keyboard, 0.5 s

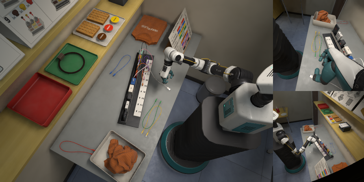R 274 1152 676, 43 90 -13, -68 23 -69, 15, tips 17 26 107, 17 68 108, 6 43 74, -10 40 67, -21 39 60. Base. Camera 1352, 2 89 45, 100 -2 0

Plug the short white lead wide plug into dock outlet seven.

B -14 -46 0.0
